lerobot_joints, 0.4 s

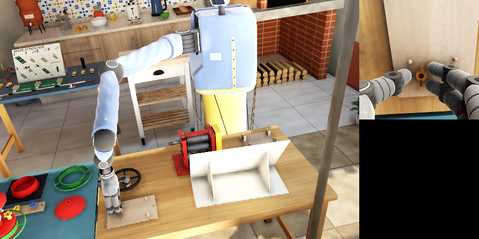R joints 95 39 -116 55 -73 16 100, 950 -537 31, 0 0 -100, 99 13 0, 23, tips 0 -24 177, 15 22 178, -15 22 178. Torso joints 656. Base. Camera 1887 -82 1039, -85 -11 -52, -7 99 -11
{"j1.pos": 94.9, "j2.pos": 39.0, "j3.pos": -116.3, "j4.pos": 55.0, "j5.pos": -72.5, "j6.pos": 15.8, "j7.pos": 100.4, "grip.pos": 15, "thumb_x.pos": 0.0, "thumb_y.pos": -23.6, "thumb_z.pos": 176.6, "index_x.pos": 15.2, "index_y.pos": 22.3, "index_z.pos": 177.8, "middle_x.pos": -15.2, "middle_y.pos": 22.0, "middle_z.pos": 177.9, "t1.pos": 655.7, "forward.pos": 0.0, "left.pos": 0.0, "turn_left.pos": 0.0}

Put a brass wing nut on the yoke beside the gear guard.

{"j1.pos": 94.6, "j2.pos": 39.0, "j3.pos": -116.2, "j4.pos": 54.8, "j5.pos": -72.4, "j6.pos": 15.7, "j7.pos": 100.3, "grip.pos": 15, "thumb_x.pos": 0.0, "thumb_y.pos": -23.6, "thumb_z.pos": 176.7, "index_x.pos": 15.2, "index_y.pos": 22.5, "index_z.pos": 177.5, "middle_x.pos": -15.2, "middle_y.pos": 21.6, "middle_z.pos": 178.1, "t1.pos": 655.6, "forward.pos": -0.1, "left.pos": 0.0, "turn_left.pos": 0.0}
